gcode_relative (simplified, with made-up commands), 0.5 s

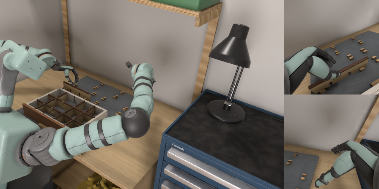R 670 -230 224, 15 53 -83, 96 -26 0, 81, tips 13 -11 103, 18 88 105, 3 90 106. L 622 187 103, 1 -50 -87, -100 -3 0, 22, tips 13 -22 105, 18 -57 105, 3 -57 105. Base. Camera -238 -817 839, 72 46 -52, 58 -81 8

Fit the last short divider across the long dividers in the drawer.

T2 G91 G1 X0.4 Y-11.1 Z-34.2 A0.0 B0.0 C0.0 S22.2
